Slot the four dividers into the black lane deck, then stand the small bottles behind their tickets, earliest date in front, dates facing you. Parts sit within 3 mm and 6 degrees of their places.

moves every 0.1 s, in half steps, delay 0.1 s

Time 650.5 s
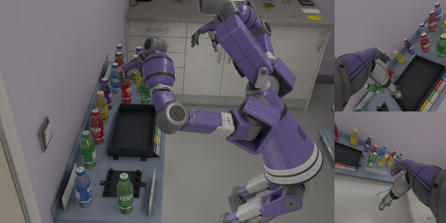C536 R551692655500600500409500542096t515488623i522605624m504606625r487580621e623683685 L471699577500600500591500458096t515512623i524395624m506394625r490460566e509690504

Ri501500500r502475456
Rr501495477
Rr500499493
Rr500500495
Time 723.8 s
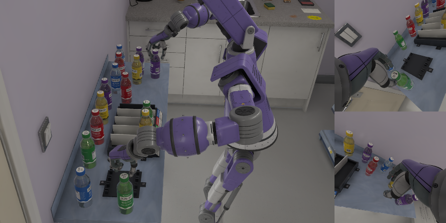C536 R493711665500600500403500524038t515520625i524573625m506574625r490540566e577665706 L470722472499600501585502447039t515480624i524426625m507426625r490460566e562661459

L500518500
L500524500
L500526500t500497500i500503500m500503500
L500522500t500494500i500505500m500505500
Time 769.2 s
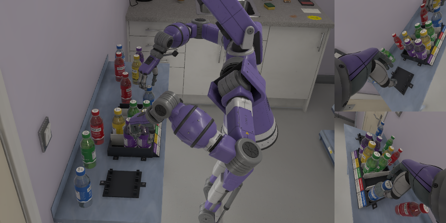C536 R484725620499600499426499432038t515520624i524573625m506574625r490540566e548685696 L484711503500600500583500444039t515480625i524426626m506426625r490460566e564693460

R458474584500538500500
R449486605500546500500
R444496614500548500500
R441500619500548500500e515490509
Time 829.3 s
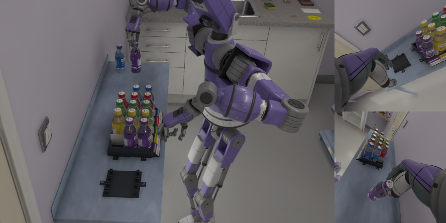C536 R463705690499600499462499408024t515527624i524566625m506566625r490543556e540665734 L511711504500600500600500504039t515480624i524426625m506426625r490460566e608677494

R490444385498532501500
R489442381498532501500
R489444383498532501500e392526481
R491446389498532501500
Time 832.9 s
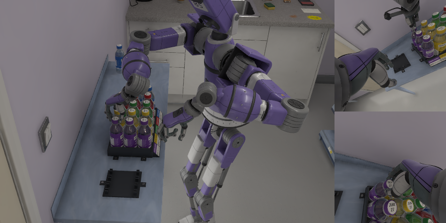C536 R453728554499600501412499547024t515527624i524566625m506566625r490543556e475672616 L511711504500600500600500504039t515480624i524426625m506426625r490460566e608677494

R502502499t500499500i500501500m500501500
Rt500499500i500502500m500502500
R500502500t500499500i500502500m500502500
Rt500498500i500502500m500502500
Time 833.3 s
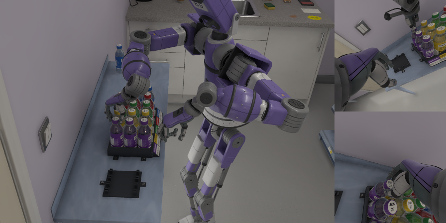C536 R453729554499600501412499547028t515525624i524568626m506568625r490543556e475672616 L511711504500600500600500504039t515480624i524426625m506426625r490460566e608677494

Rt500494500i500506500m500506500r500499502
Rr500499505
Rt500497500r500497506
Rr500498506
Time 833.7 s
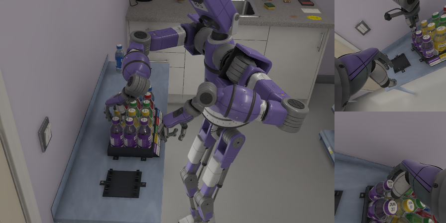C536 R453729554499600501412499547038t515520624i524573626m506573625r490542559e475672616 L511711504500600500600500504039t515480624i524426625m506426625r490460566e608677494

Rr500499505
Rr500500504
R500492500
R499484502
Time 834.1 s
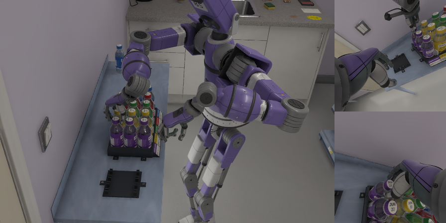C536 R453729554499600501412499547039t515520624i524574626m506574625r490540565e475672616 L511711504500600500600500504039t515480624i524426625m506426625r490460566e608677494

R495472514500496500500
R491464529500492500500e483464538
R484466558500486500500e474452567
R478474587500482500500e466460598
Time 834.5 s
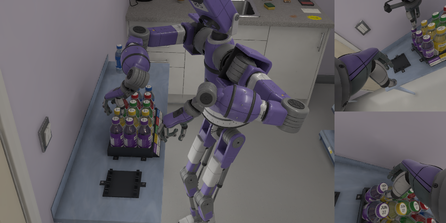C536 R451722558499600501410498543039t515520624i524574626m506574625r490540566e473668620 L511711504500600500600500504039t515480624i524426625m506426625r490460566e608677494

R473486607500478500500e464478621
R468498622499478498500e469488641
R471500624499478498500e484492643
R474498627502476499500e500496649
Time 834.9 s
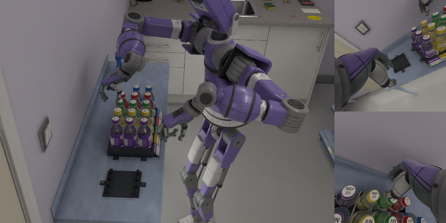C536 R446720578498600500405498530039t515520624i524574626m506574625r490540566e466662646 L511711504500600500600500504039t515480624i524426625m506426625r490460566e608677494

R477498624502478499500e516502645
R478500628502478499500e529516654
R480502625500478500500e543524646
R483502629500478500500e561524645
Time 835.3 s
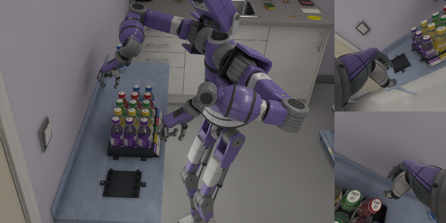C536 R440719606498600500401498513039t515520624i524574626m506574625r490540566e468663678 L511711504500600500600500504039t515480624i524426625m506426625r490460566e608677494

R485498630500478500500e580520636
R487500630499478498500
R489500629499478498500
R491502631502476499500
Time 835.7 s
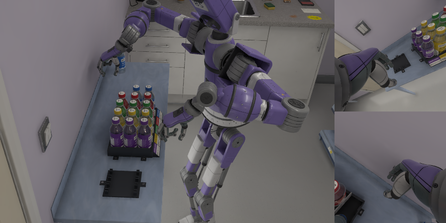C536 R437720634498600499400498496039t515520624i524574626m506574625r490540566e484668708 L511711504500600500600500504039t515480624i524426625m506426625r490460566e608677494

R494500626500476500500
R495500630500478500500
R498500631500478500500
R499500629502478499500e583532534
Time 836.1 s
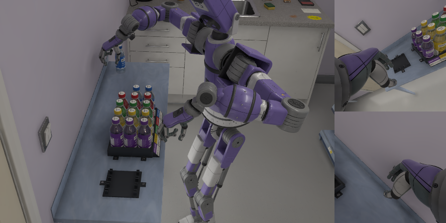C536 R435720666499600499403499476039t515520624i524574626m506574625r490540566e508676727 L511711504500600500600500504039t515480624i524426625m506426625r490460566e608677494

R501500628502478501500
R503500628500476500500
R506500631500476500500
R507500628502476499500e530516504
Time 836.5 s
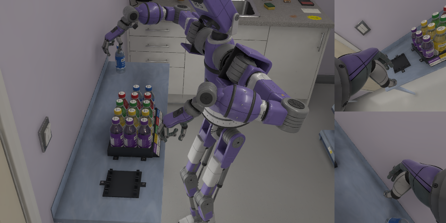C536 R435720694499600499408498460039t515520624i524574626m506574625r490540566e525681732 L511711504500600500600500504039t515480624i524426625m506426625r490460566e608677494

R509500628502476499500e513516501
R508502624502476499500
R509506605502480501500
R508512585502484501500
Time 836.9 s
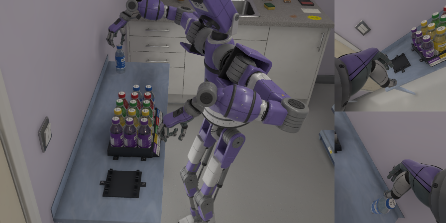C536 R437720722499600498417498445039t515520624i524574626m506574625r490540566e529684733 L511711504500600500600500504039t515480624i524426625m506426625r490460566e608677494

R505512557502488499500
R501510529502492499500
R501506512
hold
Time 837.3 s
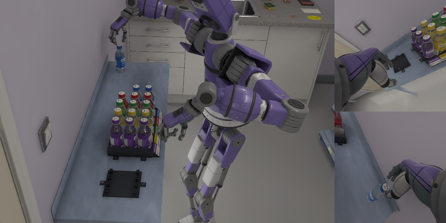C536 R438722732499600499421498438039t515520624i524574626m506574625r490540566e526683732 L511711504500600500600500504039t515480624i524426625m506426625r490460566e608677494

hold
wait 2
R500508500
R500518500
R500524500
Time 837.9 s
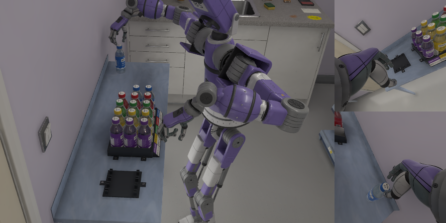C536 R438723732499600499421499438039t515520624i524574626m506574625r490540566e526683732 L511711504500600500600500504039t515480624i524426625m506426625r490460566e608677494

R500526500t500502500i500497500m500497500
R500522500t500505500i500494500m500495500
R500516500
R500508500t500504500i500494500m500495500
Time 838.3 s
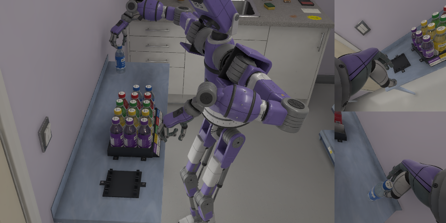C536 R438728732499600499421499438035t515522624i524571626m506571625r490540566e527684732 L511711504500600500600500504039t515480624i524426625m506426625r490460566e608677494

R500504500t500504500i500494500m500495500
Ri500499500m500495500
Rt500499500i499498500m500499500
Rt501508498i499495498m500497498r500500499
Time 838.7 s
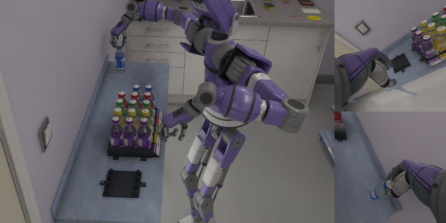C536 R438729732499600499421498438026t515525624i524566626m506566626r490540566e527684732 L511711504500600500600500504039t515480624i524426625m506426625r490460566e608677494

Rt501516496i499490497m500494497r500500497
R500498500t502522493i499489496m500491496
R499492498t502521494r500500497
R497482488i498489497m499491497r500500497
R492472477500498500500
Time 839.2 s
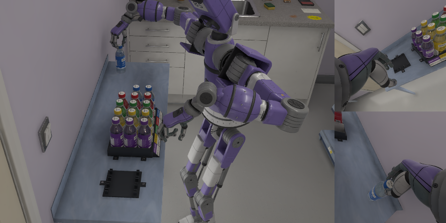C536 R438729732499600499421499438024t515527624i524565625m506566625r490540562e527684732 L511711504500600500600500504039t515480624i524426625m506426625r490460566e608677494

R484464455500496500500r500500497
R475460430500494500500m500491497r500501497
R470462404500494500500
R468464387498492501500
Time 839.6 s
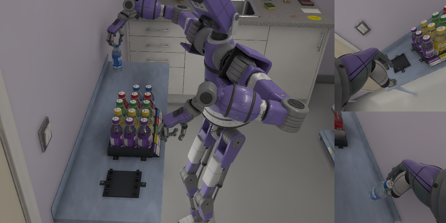C536 R435722723499600499423499436024t515527624i524565625m506565625r490540559e524682732 L511711504500600500600500504039t515480624i524426625m506426625r490460566e608677494

R470466373498490501500r500501498
R475468366500490500500
R483468366500492500500
R493466365498492501500r500501499
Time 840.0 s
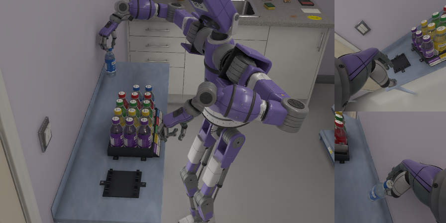C536 R428715692499600500428499431024t515527624i524565625m506565625r490542556e516678730 L511711504500600500600500504039t515480624i524426625m506426625r490460566e608677494

R503464363498490501500
R514466366500490500500
R525466369500490500500
R536464372498490501500e456474476
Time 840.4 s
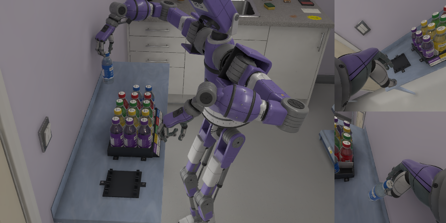C536 R430708663499600500433499426024t515527624i524565625m506565625r490543556e505674725 L511711504500600500600500504039t515480624i524426625m506426625r490460566e608677494

R548468377498492501500e462470475
R559470379498490501500
R566488389500490500500
R569504401500490500500
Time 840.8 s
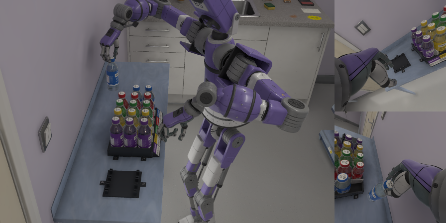C536 R441702636499600499438499421024t515527624i524565625m506565625r490543556e496668719 L511711504500600500600500504039t515480624i524426625m506426625r490460566e608677494

R560532424498490499500
R546558446498492499500
R529576468500492500500
R516584483500492500500e493514496
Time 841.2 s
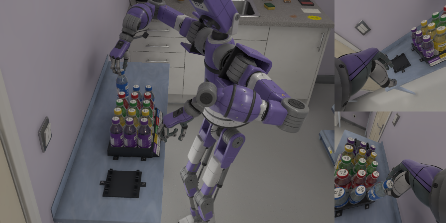C536 R453711621499600499444499417024t515527624i524565625m506565625r490543556e490667714 L511711504500600500600500504039t515480624i524426625m506426625r490460566e608677494

R509576494
R502558499498496501500
R501538502
R501520502
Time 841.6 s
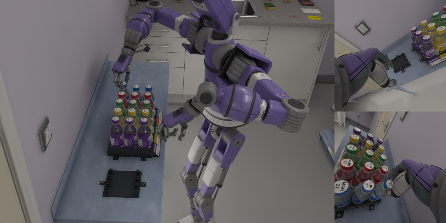C536 R455726620499600499447499415024t515527624i524565625m506565625r490543556e488670713 L511711504500600500600500504039t515480624i524426625m506426625r490460566e608677494

R500508500
R500506500t501516496i499491498m500493498
Rt500505499i500497499m500498499
Rt500499500i500501500m500501500
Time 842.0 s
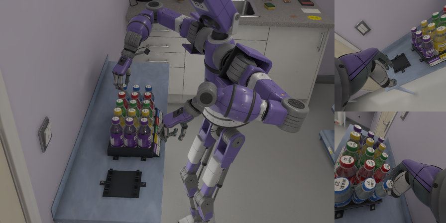C536 R455728620499600498447498415024t515527624i524565626m506566625r490543556e488672713 L511711504500600500600500504039t515480624i524426625m506426625r490460566e608677494

Rt500499500i500502500m500501500
Rt500498500m500502500
R500502500t500498500i500502500m500503500
R500502500t500495500i500506500m500506500r500499502
Rt500495500i499506500m500506500r500499505
Rt500497500r500498507
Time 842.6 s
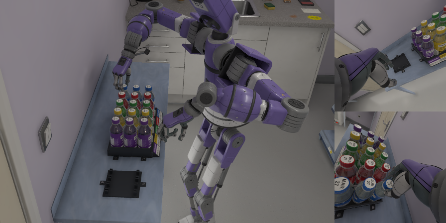C536 R455729620499600498447498415030t515523624i525568626m506569625r490543556e488672713 L511711504500600500600500504039t515480624i524426625m506426625r490460566e608677494

Rr500498506
Rr500499505
hold
R500494500r500500502
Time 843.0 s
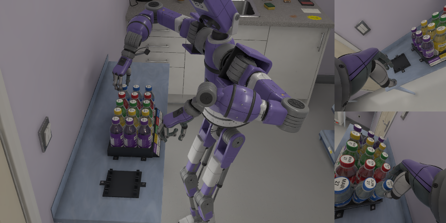C536 R455729620499600498447498415039t515520624i524574626m506574625r490540564e488672713 L511711504500600500600500504039t515480624i524426625m506426625r490460566e608677494

R501486502
R498472509500504500500r500500501
R497458519502508499500
R494454541502512499500
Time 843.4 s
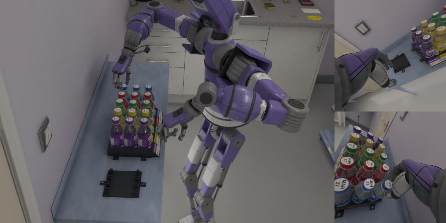C536 R455726620499600498446498416039t515520624i524574626m506574625r490540565e489671714 L511711504500600500600500504039t515480624i524426625m506426625r490460566e608677494

R490454563500516500500
R487460584499520498500
R485468597501522498500
R485476591502520499500
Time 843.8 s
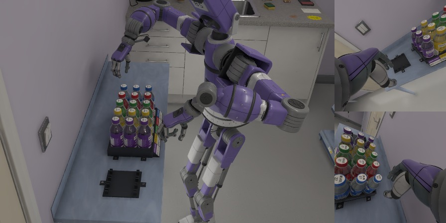C536 R452716634499600499436499423039t515520624i524574626m506574625r490540566e499672721 L511711504500600500600500504039t515480624i524426625m506426625r490460566e608677494

R487480576502516499500
R491488552502510499500
R494494531502506499500
R497498513
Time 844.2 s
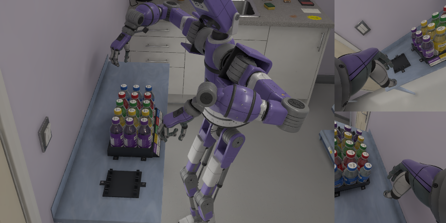C536 R450712649500600499428499431039t515520624i524574626m506574625r490540566e510675727 L511711504500600500600500504039t515480624i524426625m506426625r490460566e608677494

hold
hold
R500500500500502500500
hold
hold
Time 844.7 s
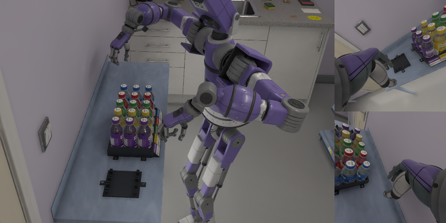C536 R449711652500600500427500432039t515520624i524574626m506574625r490540566e511676728 L511711504500600500600500504039t515480624i524426625m506426625r490460566e608677494

hold
hold
hold
hold
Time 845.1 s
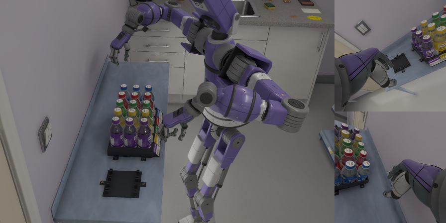C536 R449711652500600500426500432039t515520624i524574626m506574625r490540566e511676728 L511711504500600500600500504039t515480624i524426625m506426625r490460566e608677494

hold
hold
hold
hold
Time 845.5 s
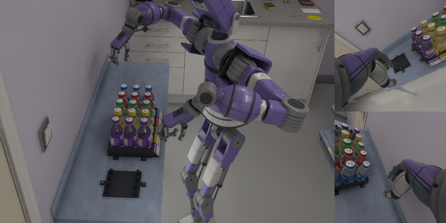C536 R449711652500600500426500432039t515520624i524574626m506574625r490540566e511676728 L511711504500600500600500504039t515480624i524426625m506426625r490460566e608677494

done
